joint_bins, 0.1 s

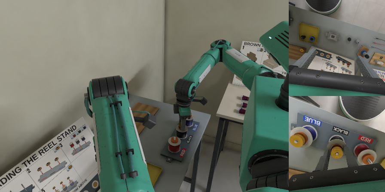R joints 92 58 -101 135 -96 82 -127, 405 -226 896, 0 1 -100, -41 91 1, 40. L joints 137 57 -111 114 120 -98 55, 465 286 1168, 0 0 -100, 0 100 0, 110. Torso joints 590. Base. Camera 228 643 1644, 33 -77 -55, -93 -37 -3

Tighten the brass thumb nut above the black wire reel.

128 128 128 128 127 128 108 93 128 128 128 128 128 128 128 255 128 128 128 128
